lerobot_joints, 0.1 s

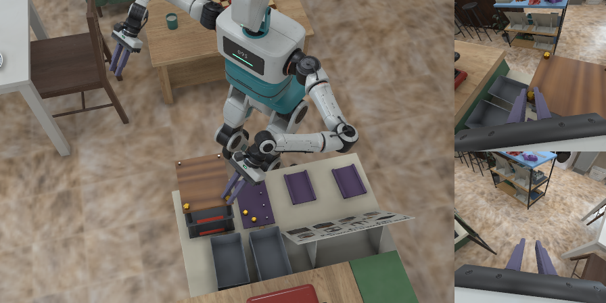R joints 113 88 -88 124 -101 80 41, 473 -406 324, 64 -6 -77, -9 -100 0, 28. L joints 81 62 -66 104 -111 71 31, 608 302 273, 64 -12 -76, -18 -98 0, 20. Torso joints 336. Base. Camera 1153 812 1819, -38 -35 -85, -64 77 -3
{"right_j1.pos": 113.4, "right_j2.pos": 88.0, "right_j3.pos": -88.1, "right_j4.pos": 123.9, "right_j5.pos": -101.4, "right_j6.pos": 80.3, "right_j7.pos": 41.2, "right_grip.pos": 22, "left_j1.pos": 81.1, "left_j2.pos": 61.7, "left_j3.pos": -66.2, "left_j4.pos": 103.7, "left_j5.pos": -111.0, "left_j6.pos": 71.1, "left_j7.pos": 30.8, "left_grip.pos": 15, "t1.pos": 336.3, "forward.pos": 0.0, "left.pos": 0.0, "turn_left.pos": 0.0}

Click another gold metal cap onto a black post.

{"right_j1.pos": 113.3, "right_j2.pos": 88.0, "right_j3.pos": -88.1, "right_j4.pos": 123.9, "right_j5.pos": -101.5, "right_j6.pos": 80.3, "right_j7.pos": 41.3, "right_grip.pos": 22, "left_j1.pos": 81.5, "left_j2.pos": 61.0, "left_j3.pos": -66.4, "left_j4.pos": 102.9, "left_j5.pos": -110.7, "left_j6.pos": 72.3, "left_j7.pos": 30.4, "left_grip.pos": 26, "t1.pos": 336.3, "forward.pos": -0.2, "left.pos": 0.0, "turn_left.pos": 0.0}
